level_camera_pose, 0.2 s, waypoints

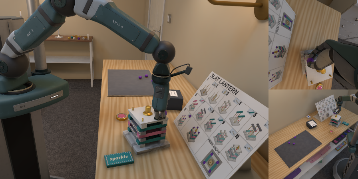R 132 386 706, 24 80 55, -32 60 -73, 16, tips 14 31 125, 21 62 125, 4 62 126. Base. Camera 545, 2 39 92, 100 -5 0
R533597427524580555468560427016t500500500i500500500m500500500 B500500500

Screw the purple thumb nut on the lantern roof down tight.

R532597427547580538437560451002t502506499i500497499m500498499
